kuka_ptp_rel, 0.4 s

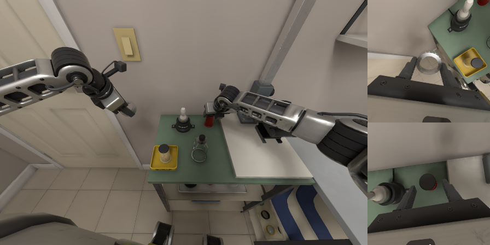R joints 73 17 -87 73 -127 60 46, 608 -33 88, 50 16 -85, 29 -96 0, 66. L joints 62 75 -56 127 -112 82 11, 433 301 216, 47 0 -88, -55 -78 -29, 59. Torso joints 411. Base. Head 11 45. Camera 119 16 506, 69 14 -71, 20 -98 0

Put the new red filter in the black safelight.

R: PTP_REL {A1 -2.55, A2 -4.70, A3 -0.53, A4 -10.31, A5 -0.31, A6 -5.51, A7 -3.67}
L: GRIP(44.3)
